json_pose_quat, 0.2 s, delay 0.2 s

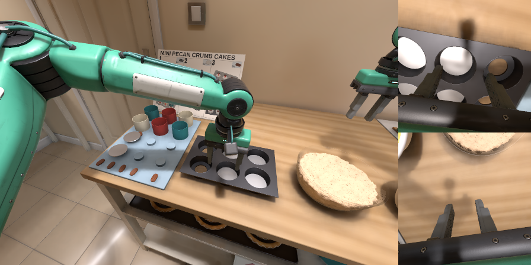R 520 -484 1013, 0 0 -100, 32 95 0, 36. L 451 -84 897, 1 1 -100, 32 95 1, 71. Base. Head -1 38. Camera 141 -6 1255, 79 -1 -62, -2 -100 0
{"right": {"position": [0.520, -0.484, 1.013], "rotation": [0.001, 0.163, 0.987, 0.000], "gripper": 0.036}, "left": {"position": [0.451, -0.084, 0.897], "rotation": [0.002, 0.161, 0.987, 0.004], "gripper": 0.071}, "base": [0.000, 0.000, 0.000], "head": [-0.021, 0.662]}

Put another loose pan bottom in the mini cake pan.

{"right": {"position": [0.520, -0.483, 1.014], "rotation": [0.001, 0.163, 0.987, -0.001]}, "left": {"position": [0.493, -0.001, 0.908], "gripper": 0.074}, "base": [0.000, 0.000, -0.001]}
